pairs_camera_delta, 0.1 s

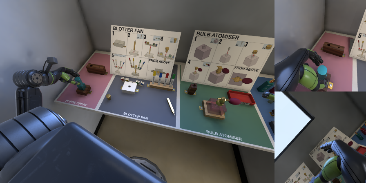R 380 -17 303, -56 -63 54, 83 -48 28, 96, tips 15 -12 123, 21 106 124, 4 106 125, -13 107 122, -28 104 102. L -332 -67 628, 52 31 80, 45 69 -57, 46, tips 15 -16 124, 24 -77 126, 6 -77 125, -10 -40 64, -22 -40 58. Base. Camera 557, 0 -62 -79

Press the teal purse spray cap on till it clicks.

R: position x=+0 y=+0 z=+0 rotation rx=+0.0 ry=-0.1 rz=+0.1 | L: position x=+0 y=-1 z=-1 grip=+1 thumb thumb_x=+0 thumb_y=+0 thumb_z=+0 index index_x=+0 index_y=+0 index_z=+0 middle middle_x=+0 middle_y=-1 middle_z=+0 ring ring_x=+0 ring_y=+0 ring_z=+2 little little_x=+1 little_y=+0 little_z=+2
